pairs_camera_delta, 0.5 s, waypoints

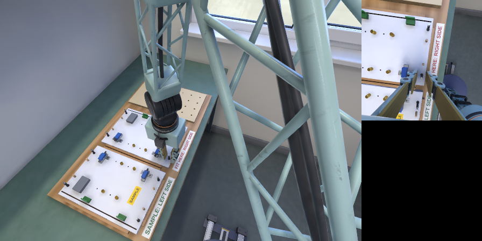R -52 156 766, 0 63 78, 93 30 -24, 30. Camera 750, 0 -63 -78

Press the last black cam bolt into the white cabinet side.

position x=+3 y=-38 z=-37 grip=-1
